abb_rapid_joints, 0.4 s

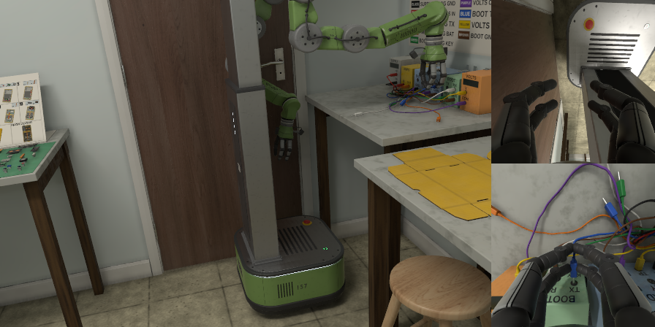R joints 4 0 70 35 130 133 37, 554 -231 936, 0 0 -100, 0 100 0, 0, tips 19 -4 146, 18 5 147, -18 11 146, -18 -10 146. L joints -9 -35 -10 99 159 81 -105, 56 192 600, -25 0 -97, 0 -100 0, 50, tips 18 33 146, 18 -33 146, -18 -33 146, -18 33 146. Torso joints 747. Base. Camera -407 -1714 1305, 14 93 -35, 98 -19 -10
T_ROB_R: MoveAbsJ [3.9,0.2,70.0,35.0,130.5,133.4,36.7], vmax, fine, tool0;
T_ROB_R: g_MoveTo 0.0;
T_ROB_R: Set_thumb [18.9,-4.3,146.2];
T_ROB_R: Set_index [18.4,5.2,146.5];
T_ROB_R: Set_middle [-18.4,11.2,145.7];
T_ROB_R: Set_ring [-18.4,-10.0,145.7];
T_ROB_L: MoveAbsJ [-8.9,-34.9,-10.0,99.3,159.1,81.2,-105.3], vmax, fine, tool0;
T_ROB_L: g_MoveTo 50.0;
T_ROB_L: Set_thumb [18.4,33.1,146.4];
T_ROB_L: Set_index [18.4,-32.9,146.4];
T_ROB_L: Set_middle [-18.4,-32.9,146.4];
T_ROB_L: Set_ring [-18.4,32.9,146.4];
Set_torso [746.9];
Set_base [0.0,0.0,0.0];

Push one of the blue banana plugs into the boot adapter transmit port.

T_ROB_R: MoveAbsJ [4.2,0.5,68.9,35.4,131.8,132.1,36.2], vmax, fine, tool0;
T_ROB_R: g_MoveTo 0.3;
T_ROB_R: Set_thumb [18.7,24.5,127.1];
T_ROB_R: Set_index [18.4,-35.7,115.8];
T_ROB_R: Set_middle [-18.4,-28.1,119.0];
T_ROB_R: Set_ring [-18.4,28.9,119.1];
T_ROB_L: MoveAbsJ [-9.0,-34.8,-10.0,99.2,159.1,81.2,-105.3], vmax, fine, tool0;
T_ROB_L: g_MoveTo 50.4;
T_ROB_L: Set_thumb [18.4,32.9,146.3];
T_ROB_L: Set_index [18.4,-32.6,147.0];
T_ROB_L: Set_middle [-18.4,-32.6,147.0];
T_ROB_L: Set_ring [-18.4,32.6,147.0];
Set_base [-0.1,0.0,0.0];
